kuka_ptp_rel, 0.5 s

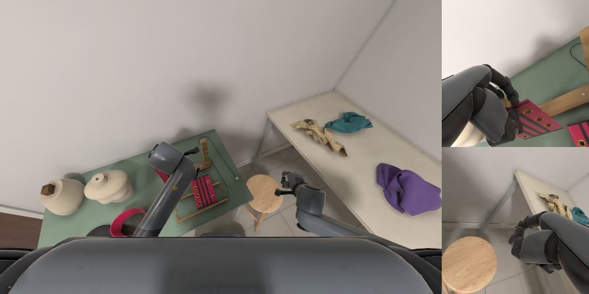R joints -19 69 -44 126 -14 -56 94, 356 -295 908, -1 0 -100, 95 -31 -1, 0, tips 35 77 95, 29 110 121, 6 40 65, -13 38 59. L joints -11 14 -33 130 -26 -99 59, 410 195 1029, -5 0 -100, -82 -57 4, 0, tips 17 -37 107, 24 -51 109, 6 -45 63, -14 -43 56. Torso joints 833. Head 0 56. Camera 122 -1 1576, 56 0 -83, 0 -100 0

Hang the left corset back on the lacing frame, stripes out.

R: PTP_REL {A1 0.08, A2 -0.02, A3 -0.01, A4 -0.07, A5 0.09, A6 0.03, A7 -0.05}
L: PTP_REL {A1 -1.54, A2 1.86, A3 -2.50, A4 -2.77, A5 -8.03, A6 6.17, A7 6.67}
